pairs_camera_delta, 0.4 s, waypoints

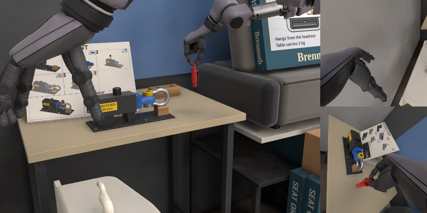R 124 -165 1272, 3 90 43, -95 -11 30, 0, tips 14 37 124, 21 55 125, 5 45 63, -12 43 56, -28 40 51. L -145 8 478, 2 96 29, 100 0 -9, 96, tips 15 12 123, 26 -105 124, 5 -106 125, -16 -106 122, -40 -102 103. Base. Camera 421, -2 -96 -29

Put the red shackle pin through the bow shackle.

R: position x=-64 y=-3 z=-21 rotation rx=+0.9 ry=-37.2 rz=-10.4 thumb thumb_x=+2 thumb_y=+8 thumb_z=-2 index index_x=-1 index_y=-8 index_z=-3 middle middle_x=+0 middle_y=+0 middle_z=+0 ring ring_x=+0 ring_y=+0 ring_z=+0 little little_x=+0 little_y=+0 little_z=+0 | L: position x=+0 y=+0 z=+0 rotation rx=+0.1 ry=+0.0 rz=+0.0 | base forward=+0 left=+0 turn_left=+0.0
